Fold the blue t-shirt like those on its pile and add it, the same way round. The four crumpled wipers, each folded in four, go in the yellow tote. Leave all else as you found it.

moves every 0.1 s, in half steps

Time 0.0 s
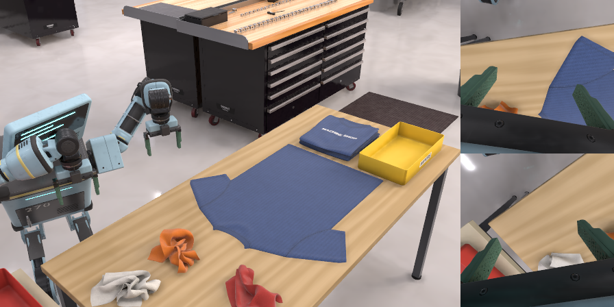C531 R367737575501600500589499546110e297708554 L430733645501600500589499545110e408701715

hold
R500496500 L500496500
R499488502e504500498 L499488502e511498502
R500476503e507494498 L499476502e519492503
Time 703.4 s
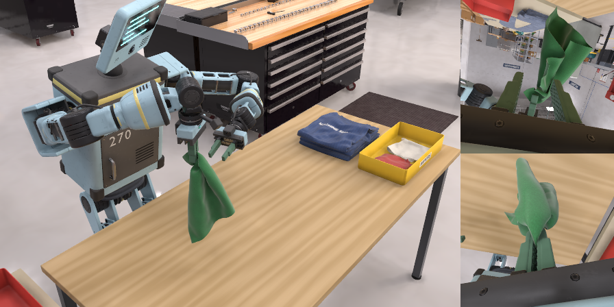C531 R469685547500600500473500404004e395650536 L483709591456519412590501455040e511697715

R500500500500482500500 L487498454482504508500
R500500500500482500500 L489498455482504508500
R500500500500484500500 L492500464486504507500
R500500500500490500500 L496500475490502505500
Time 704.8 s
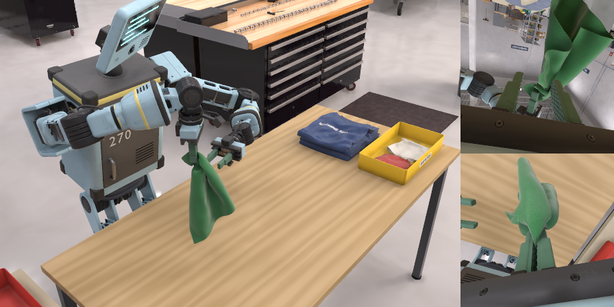C531 R469685547500600500489500401004e395651536 L480709580452504412588500452040e510710704

hold
hold
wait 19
L498500490500502500491
L495500482
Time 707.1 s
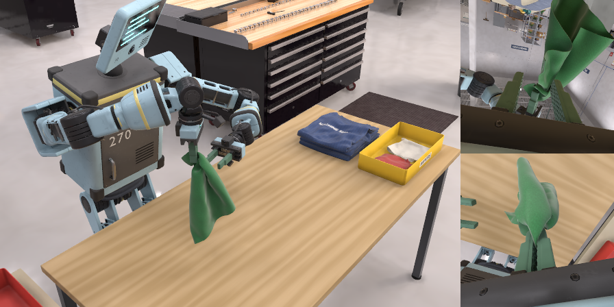C531 R469685547500600500489500401004e395651536 L480709579452504412588500452040e510710703

L491502471
L488502463
L485500460
L486500461
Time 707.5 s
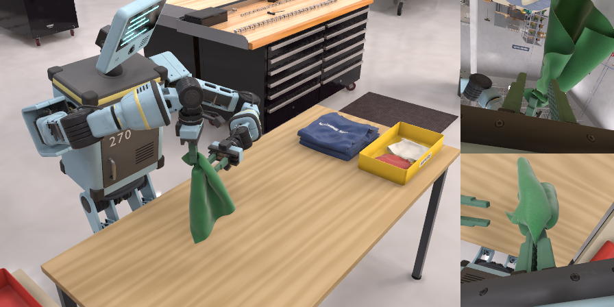C531 R469685547500600500489500401004e395651536 L478709572451503413587500451031e511710696

L487502467
L487502470
L487500472
L488500474
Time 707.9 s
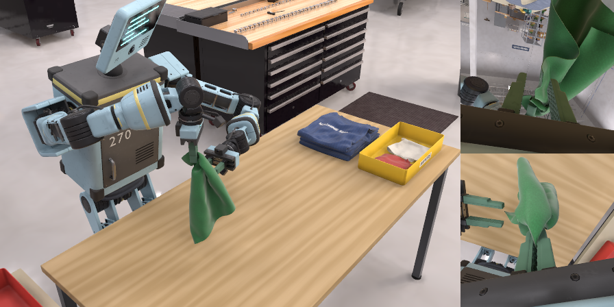C531 R469685547500600500489500401004e395651536 L475709565452503413587500452031e511710689

L486502474
L487500475498500499500
L489500479
L492500485
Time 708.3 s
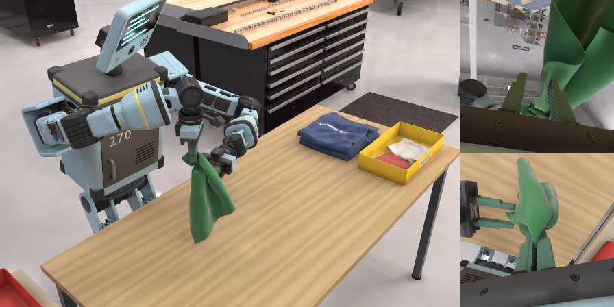C531 R469685547500600500489500401004e395651536 L472709560451503413587500451031e511710683

hold
L498500499
hold
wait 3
L500500500500500500468
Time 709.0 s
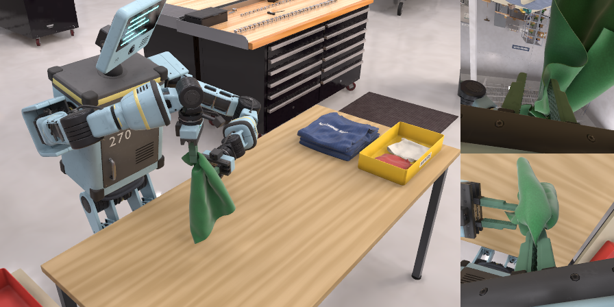C531 R469685547500600500489500401004e395651536 L471709559452503413587500451031e511710682

hold
hold
hold
hold
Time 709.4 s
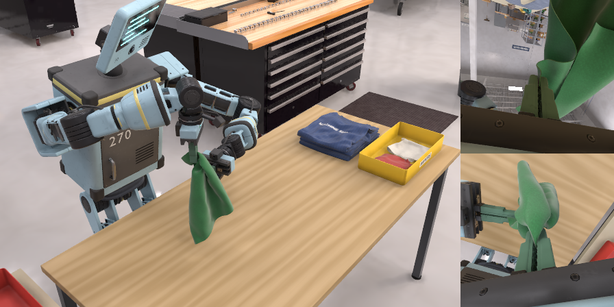C531 R469685547500600500489500401004e395651536 L472709559452503413587500451002e511710682

hold
hold
hold
hold
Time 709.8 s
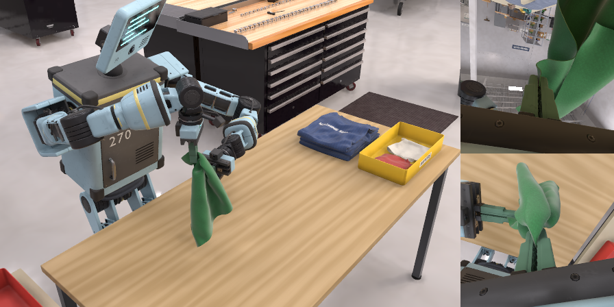C531 R469685547500600500489500401004e395651536 L471709559452503413587500451002e511710682

hold
hold
hold
hold
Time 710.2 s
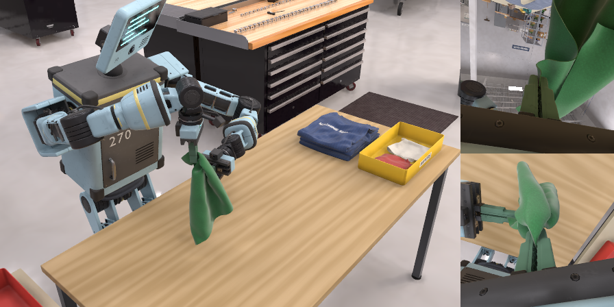C531 R469685547500600500489500401004e395651536 L471709559452503413587500451002e511710682

hold
hold
hold
hold
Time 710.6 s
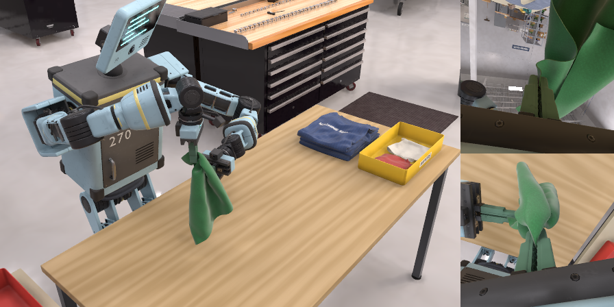C531 R469685547500600500489500401004e395651536 L471709559451503413587500451002e511710682

hold
hold
hold
hold
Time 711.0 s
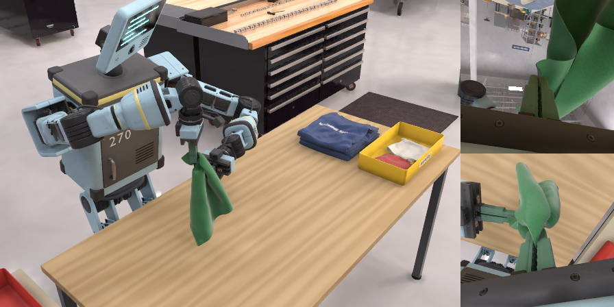C531 R469685547500600500489500401004e395651536 L471709559451503413587500451002e511710682

hold
hold
hold
L502498501501500498500
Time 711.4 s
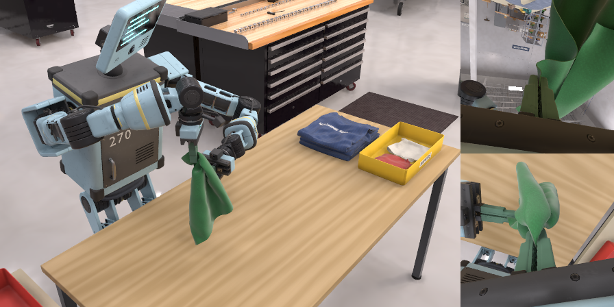C531 R469685547500600500489500401004e395651536 L471709559452503413587500451002e511710682

R498500499500496500500 L505494504507502495500
R497500500500490500500 L509490508515504492500
R496500499500484500500 L514486512522504487500
R497500497500480500500 L520482517529506483500
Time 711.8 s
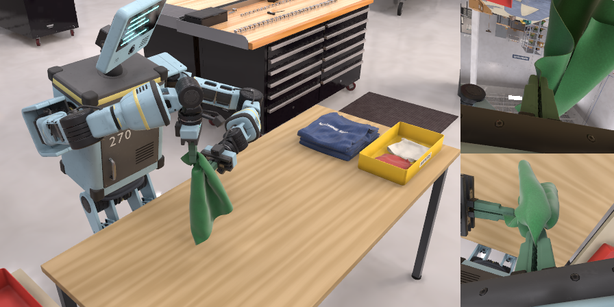C531 R468685547500600500496500400004e395651536 L473707561450514414586499450002e514698683

R497500497500476500500 L525478520533506481500
R497500500500476500500 L527476518533506481500
R499500502500478500500 L525476520533506481500
R499498502501478498500e494492500 L524474521533506481500
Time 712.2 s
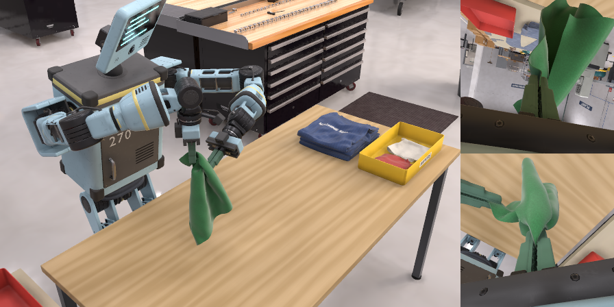C531 R468685547500600500513500401004e395652535 L479702565450540423584500446002e515675682

R502500507504476495500e490486499 L526470522531508480500
R506498511507474492500 L527468524531508477500
R510502516509474492500 L527470524531506477500
R513498519508476491500 L528464522530506478500
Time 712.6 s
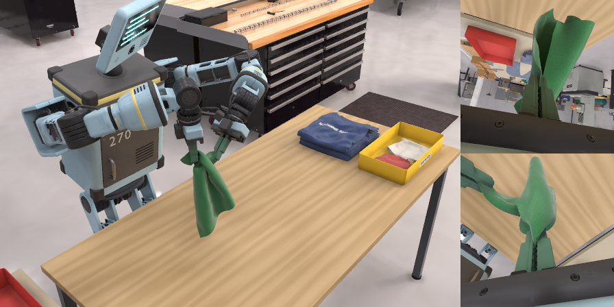C531 R469685549504600504531503405004e393651535 L484695570455563437581499441002e512659680

R513500522508476491500 L526468522531506480500
R514502523508474491500 L524470524531508480500
R514500523508474488500 L523472525530508478500
R514500523508472488500 L524474527528506477500
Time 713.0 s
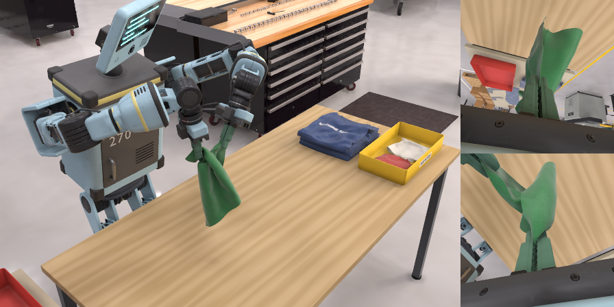C531 R472685554510599511549505413004e394653534 L490689575463582455578500437002e508648676

R516500525506472487500 L524478527528506477500
R516500527506472487500 L523480525528506477500
R513500522506476490500 L517486520523504480500
R509500514505482491500 L512492513516504485500
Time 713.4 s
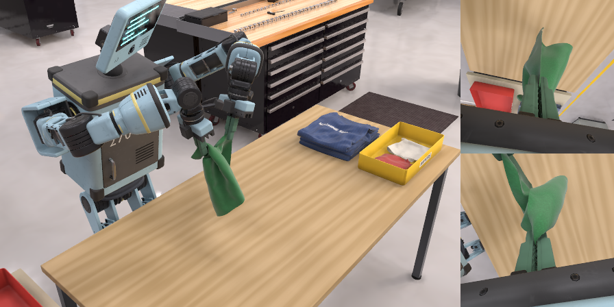C531 R475685559516597518566503425003e395656534 L494684580476593473575500434002e502640671

R505500507 L508498507509502492500
hold
hold
hold
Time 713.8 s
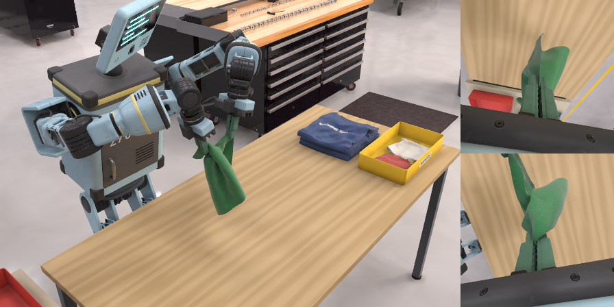C531 R476685560517597519568502427003e395656533 L495684581480595478575500434002e501639669

hold
hold
hold
hold
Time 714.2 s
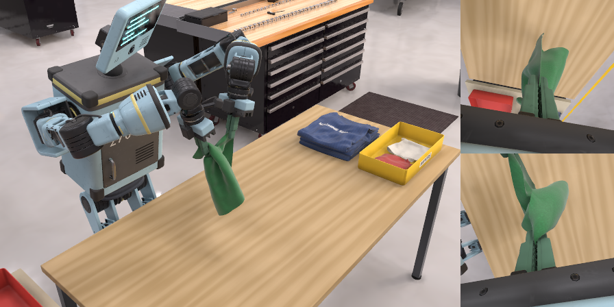C531 R476685560517597519568502427003e395656533 L495684581480595477575500434002e501639669

hold
hold
hold
hold
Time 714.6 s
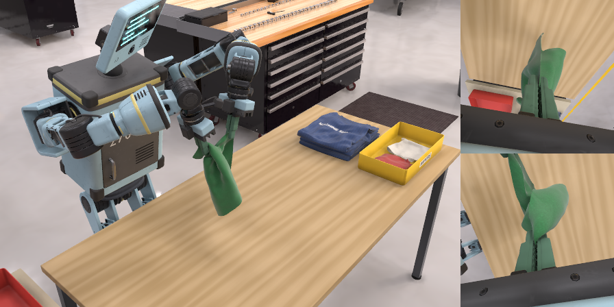C531 R476685560517597519568502427003e395656533 L495684581479595477575500434002e501639669

hold
hold
hold
hold
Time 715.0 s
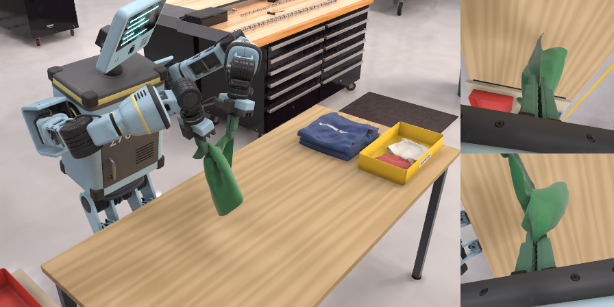C531 R476685560517597519568502427003e395656533 L495684581479595477575500434002e501639669

hold
hold
hold
hold
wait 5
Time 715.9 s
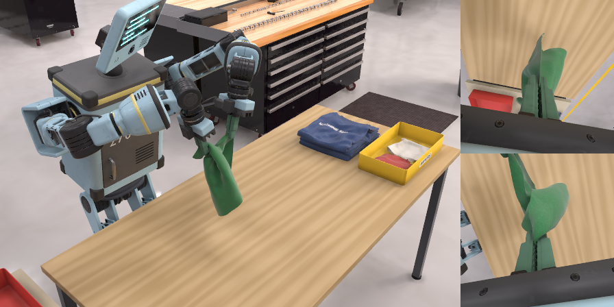C531 R476685560517597519568502427003e395656533 L495684581479595477575500434002e501639669

R500500500500500500537
hold
hold
hold
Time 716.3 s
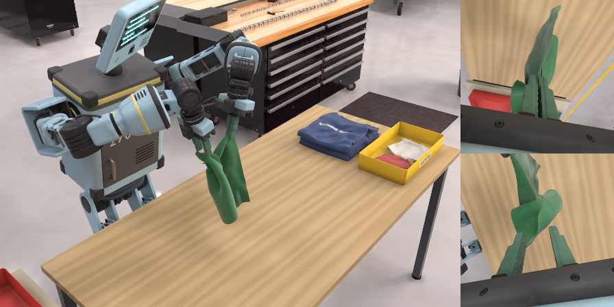C531 R476685560517597519568502427040e395656533 L495684581479595477575500434002e501639669

hold
hold
hold
hold
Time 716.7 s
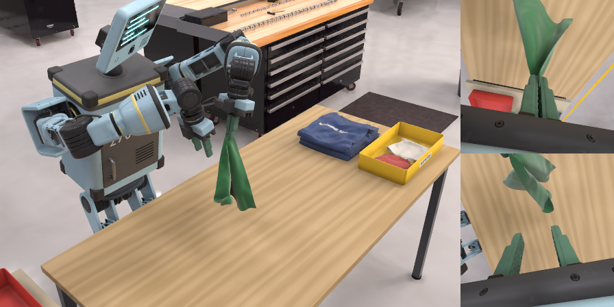C531 R476685560517597519568502427040e395656533 L495684581479595477575500434002e501639669

hold
hold
hold
hold
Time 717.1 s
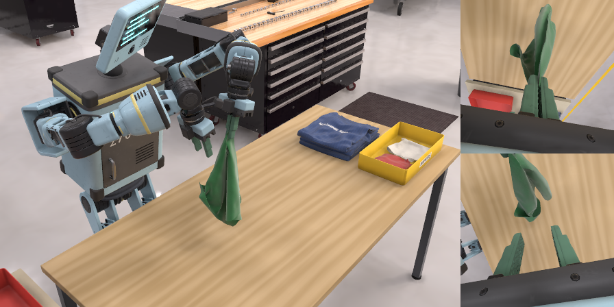C531 R476685560517597519568502427040e395656533 L495684581479595477575500434002e501639669

hold
R495492496504498495500 L499496502
R491486489509498492500 L500494503501500498500
R480484480515500489500 L502492504503500497500
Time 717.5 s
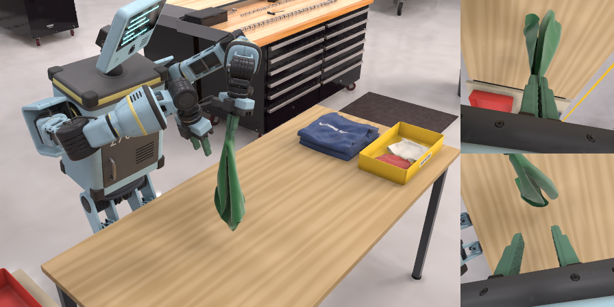C531 R475683558521595524569503428040e393657532 L495683582480595478575500434002e501639669

R474484475519500485500 L503492503504500495500
R471488469522500482500 L502492501504502495500
R471492469520500483500 L502492501
R471500472520500480500 L502492501503500497500
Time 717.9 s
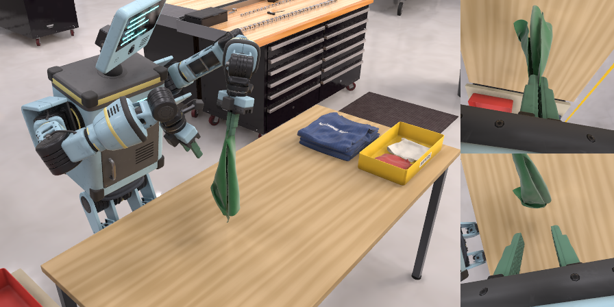C531 R468681552533587537569504428040e381662524 L496682582482596480574500433002e500638668

R474504475521500476500e431540463 L502492501504500495500
R471514472522502474500 L500494500504500495500
R468524469524502473500 L500494500505500497500
R468532469525502474500 L500492500505500497500
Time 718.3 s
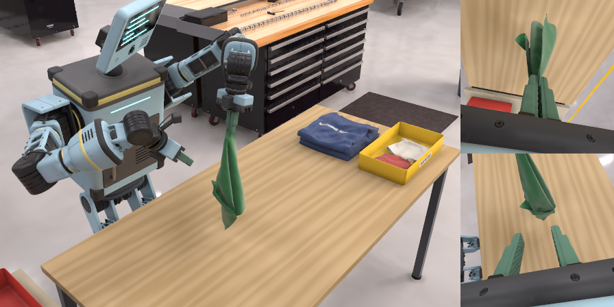C531 R462684546550572549569502428040e366673517 L496680582485598484574500433002e499636667

R468536469524502473500 L500494500504500495500
R471538475524500473500 L500494500504500495500
R475540480524500473500 L499494502504500495500
R481544486525500474500 L500496500505500497500
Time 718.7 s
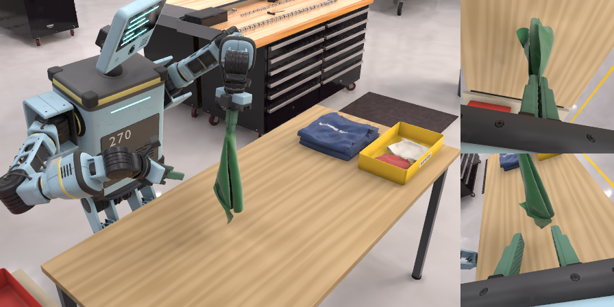C531 R456693541562551559569500428040e350687514 L496679582488598486575500433002e497635665

R484546488525500474500 L500498500507500495500
R485550490525500474500 L500498500507500495500
R486554488525500474500 L500496500504500495500
R489558491525500474500 L500498500504500495500
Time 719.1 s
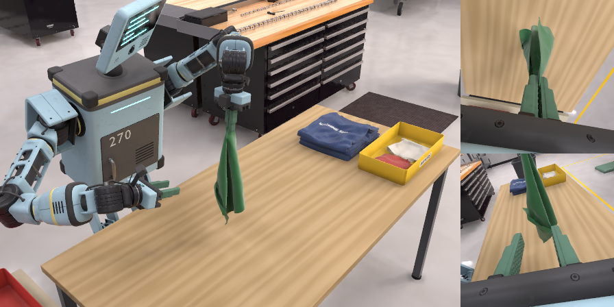C531 R453704538570526567569500428040e340701517 L496678582492599490575500433002e495634663

R491560495525502474500 L500498500505500494500
R494552498521500479500
R496538499515500486500 L500500500503500497500
R500520500508500494500
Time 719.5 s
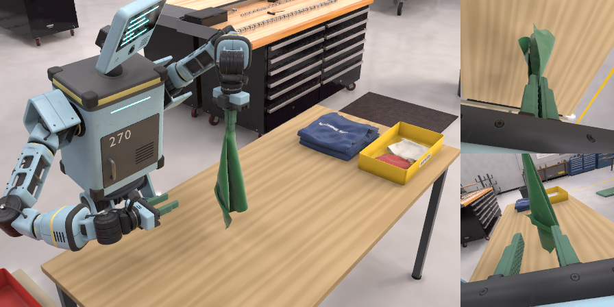C531 R451714538573508568569500427040e337714521 L496678582495600493575499433002e494633662

hold
hold
hold
hold
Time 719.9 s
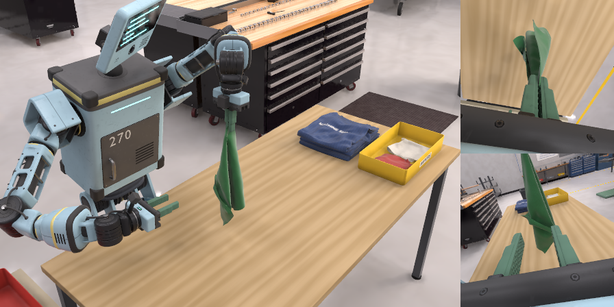C531 R452714538573507568569500427040e338714522 L496678582495600493575499433002e494633661

hold
hold
hold
hold
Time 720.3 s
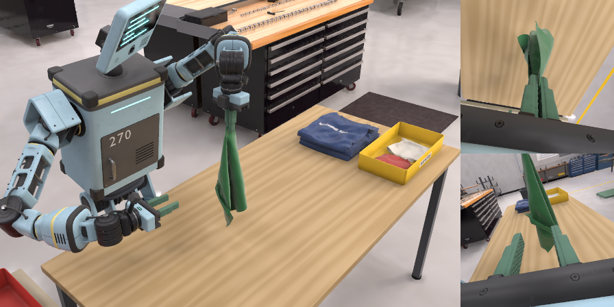C531 R452714538572507569569500427040e338714522 L496678582495600493575499433002e494633661

hold
hold
hold
hold
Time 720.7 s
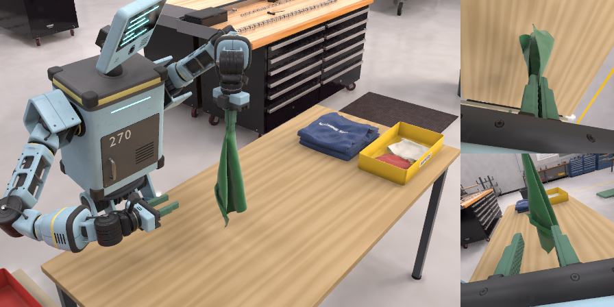C531 R452714538572507569569500427040e338714522 L496678582495600493575499433002e494633661

hold
hold
hold
hold
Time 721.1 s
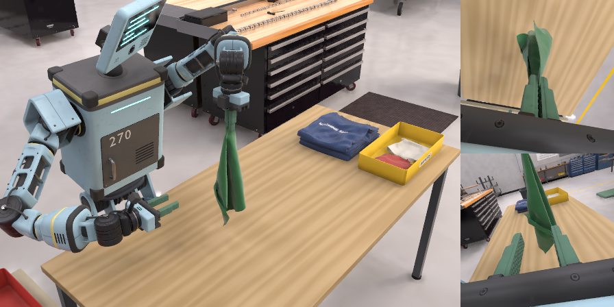C531 R452714538572507569569500427040e337714522 L496678582495600493575499433002e494633661

hold
hold
hold
hold
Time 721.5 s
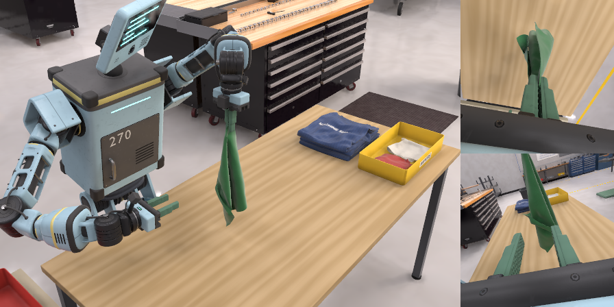C531 R452714538572507569569500427040e337714522 L496678582495600493575499433002e494633661

hold
hold
hold
hold
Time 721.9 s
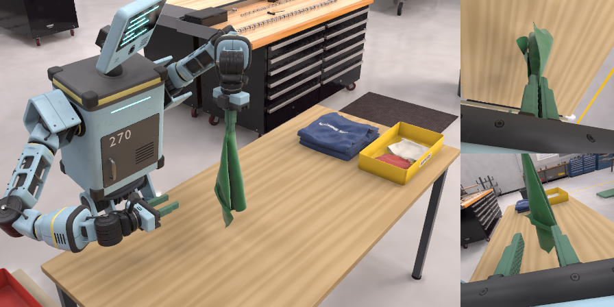C531 R452714538572507569569500427040e337714522 L496678582495600493575499433002e494633661

hold
hold
hold
hold
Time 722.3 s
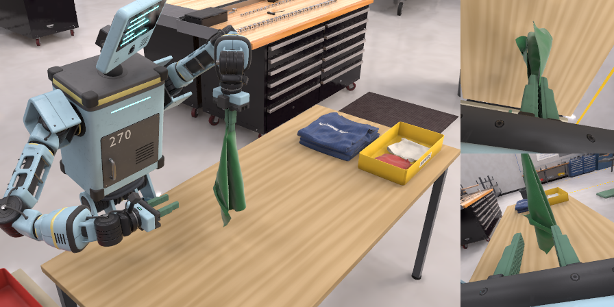C531 R452714538572507569569500427040e338714522 L496678582495600493575499433002e494633661

hold
hold
hold
hold
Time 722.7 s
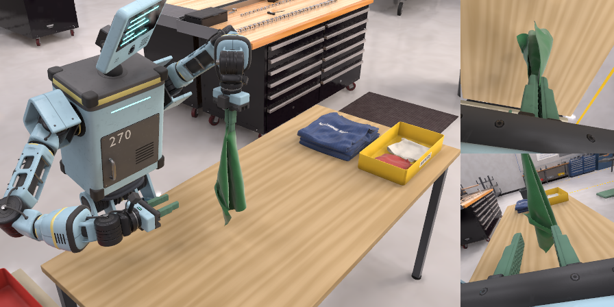C531 R452714538572507569569500427040e338714522 L496678582495600493575499433002e494633661

hold
hold
hold
hold
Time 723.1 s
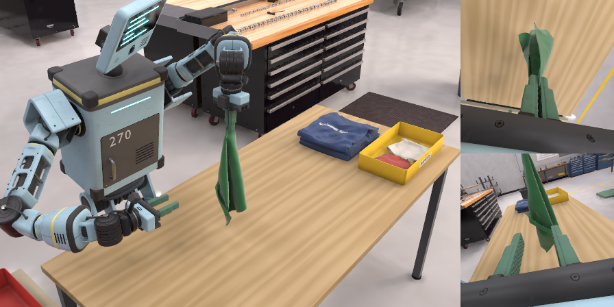C531 R452714538572507569569500427040e338714522 L496678582495600493575499433002e494633661

hold
hold
hold
hold
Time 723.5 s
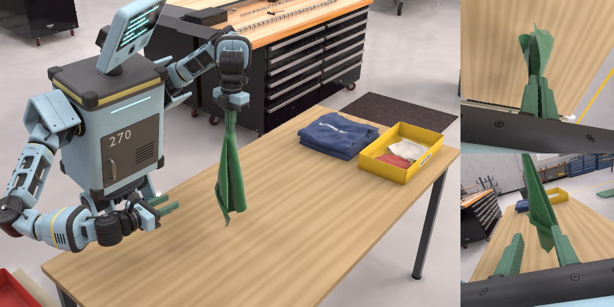C531 R452714538572507569569500427040e338714522 L496678582495600493575499433002e494633661

hold
hold
hold
hold
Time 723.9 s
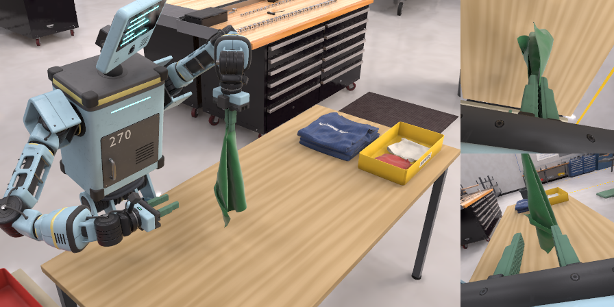C531 R452714538572507569569500427040e338714522 L496678582495600493575499433002e494633661

hold
hold
hold
hold
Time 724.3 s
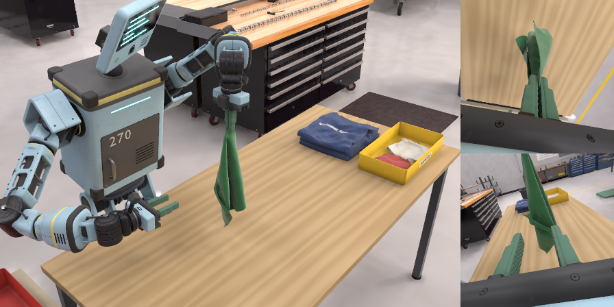C531 R452714538572507569569500427040e338714522 L496678582495600493575499433002e494633661

hold
hold
hold
hold
hold
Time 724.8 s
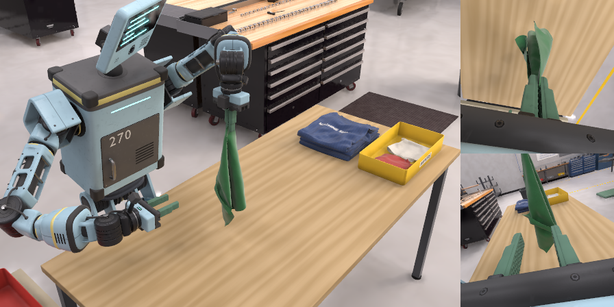C531 R452714538572507569569500427040e338714522 L496678582495600493575499433002e494633661

R500500506493500499492 L500500497500498500500
R499500510484502497500e491482495 L501500496500496500500
R500500516476504497500e487476491 L504502493500494500500
R498500520467504498500 L504502490500492500500
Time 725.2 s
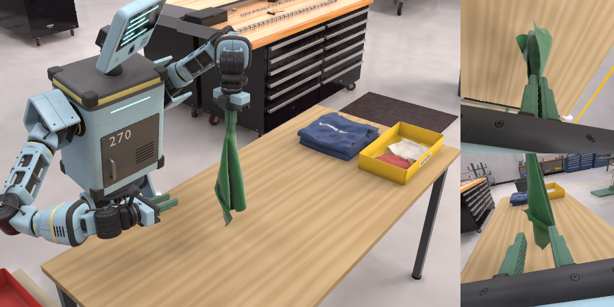C531 R452714540574516566567490427032e336711521 L496679581495600493577500436002e493633661

R500502521464504498500 L504506490502490501500
R501498520466504497500 L502500491500490500500
R501504520466504499500 L504502490500490500500
R503504521466504499500 L504504490500490500500
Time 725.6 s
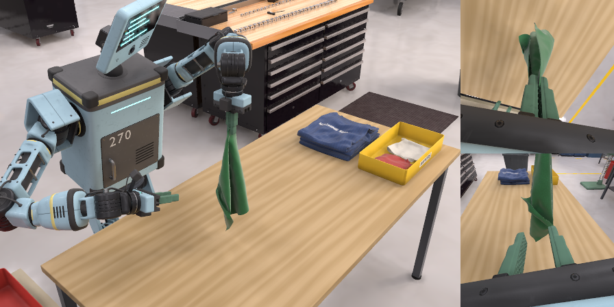C531 R452715545576531557565470430032e334706519 L497679579495600493582500442002e493633658

R506504521464504498500 L504504490500490500500
R506504521464504498500 L504502490500490500500
R506504521464504498500 L504502490500490500500
R505502518466504497500 L504504490500490500500
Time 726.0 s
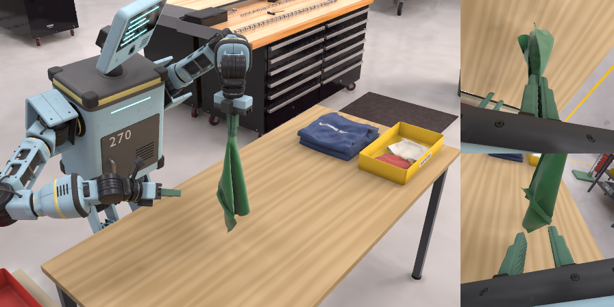C531 R454715549578544545562452439032e334700517 L498680577495600493586500448002e492634656

R507502519466504497500 L504504490498490499500
R508504518464504498500 L504502490498490499500
R510504519464504498500 L504502490500490500500
R511502518464504498500 L504502490499490502500
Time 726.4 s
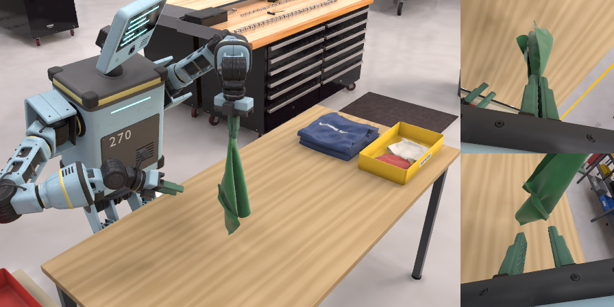C531 R455716554580552530560436451032e337697516 L498681574496600493589500455002e491634654

R514504520464504498500 L502502489499490502500
R516504522464506498500e540494497 L502504489500488500500
R517506523466506497500 L505504488501488498500
R519506524466504497500 L506502487500488500500
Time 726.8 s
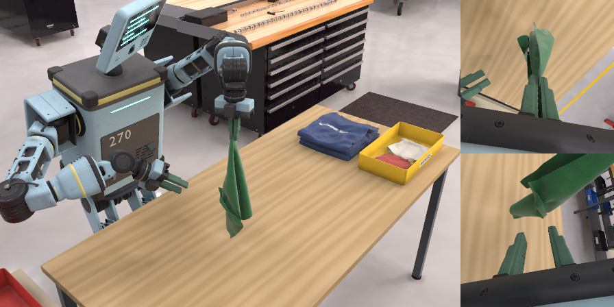C531 R459717558582556513557425467032e345696516 L499681572497600492593500463002e490635652

R520512526464504498500 L503506487500488500500
R522510527464504498500 L503504487500488500500
R523510528466504497500 L505502488498488499500
R522512527466504497500 L505502488498488499500
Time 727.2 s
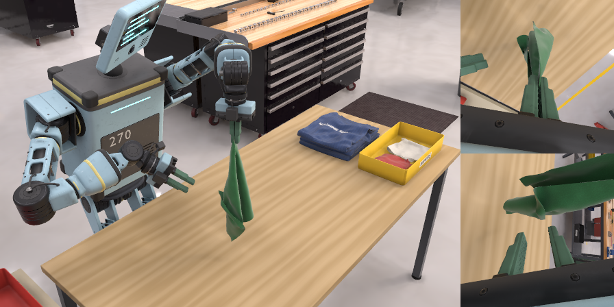C531 R464719564582556496555418486032e358699517 L500682569497600492596500471002e489636649

R523512528467504498500 L505504488500488500500
R523512528467504498500 L504504490500488500500
R524514527467506498500 L504504490500488500500
R523514525470504498500 L504502490500490500500
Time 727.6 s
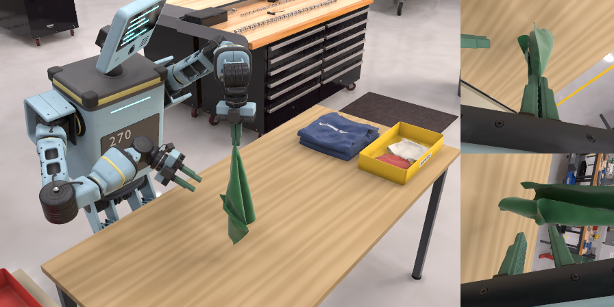C531 R469722570583552479554416505032e373702521 L501683567498600492598500480002e487637646

R520512520477502499500 L502502491500492500500
R515508513483502498500 L501502493500494500500
R506504508490502499500 L501500496
R502502504
